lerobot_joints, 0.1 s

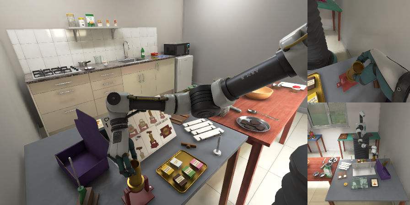R joints 22 43 70 82 -101 -64, 397 -416 173, -27 17 -95, 45 89 3, 38, tips 14 20 124, 24 73 125, 6 73 126, -10 43 56, -22 41 51. Torso joints 456. Base. Camera 431 -17 594, -26 -87 -41, -95 31 -5
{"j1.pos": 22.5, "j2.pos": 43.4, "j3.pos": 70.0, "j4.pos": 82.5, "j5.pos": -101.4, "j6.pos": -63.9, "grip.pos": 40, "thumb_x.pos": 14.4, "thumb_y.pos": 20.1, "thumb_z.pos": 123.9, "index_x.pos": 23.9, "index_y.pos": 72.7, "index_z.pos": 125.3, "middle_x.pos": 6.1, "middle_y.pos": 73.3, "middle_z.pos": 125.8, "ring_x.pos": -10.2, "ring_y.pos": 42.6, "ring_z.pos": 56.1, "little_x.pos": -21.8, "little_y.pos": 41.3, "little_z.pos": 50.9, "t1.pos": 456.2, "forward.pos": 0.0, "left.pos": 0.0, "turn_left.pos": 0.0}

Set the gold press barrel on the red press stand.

{"j1.pos": 23.0, "j2.pos": 42.9, "j3.pos": 68.9, "j4.pos": 81.7, "j5.pos": -101.4, "j6.pos": -64.7, "grip.pos": 24, "thumb_x.pos": 16.5, "thumb_y.pos": 46.0, "thumb_z.pos": 116.9, "index_x.pos": 22.2, "index_y.pos": 59.8, "index_z.pos": 122.3, "middle_x.pos": 5.2, "middle_y.pos": 61.0, "middle_z.pos": 122.2, "ring_x.pos": -10.6, "ring_y.pos": 42.1, "ring_z.pos": 55.9, "little_x.pos": -21.3, "little_y.pos": 41.3, "little_z.pos": 50.8, "t1.pos": 456.2, "forward.pos": 0.0, "left.pos": 0.0, "turn_left.pos": 0.0}
